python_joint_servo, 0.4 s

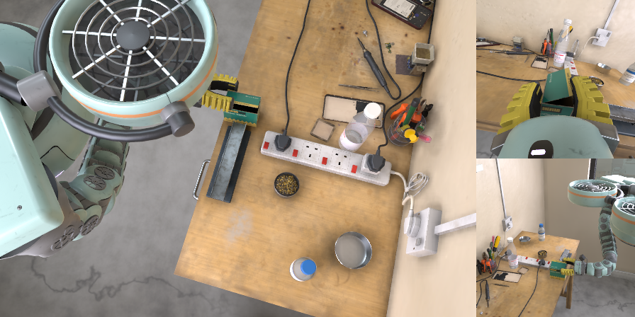R joints -116 13 -17 11 -113 -30 70, 90 439 854, 66 75 -6, 72 -60 35, 44. Torso joints 490. Camera 506 230 1747, -28 15 -95, 49 87 0
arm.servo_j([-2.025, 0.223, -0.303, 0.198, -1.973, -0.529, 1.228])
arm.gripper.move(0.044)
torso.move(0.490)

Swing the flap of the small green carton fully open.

arm.servo_j([-1.991, 0.238, -0.318, 0.175, -1.974, -0.542, 1.069])
arm.gripper.move(0.040)
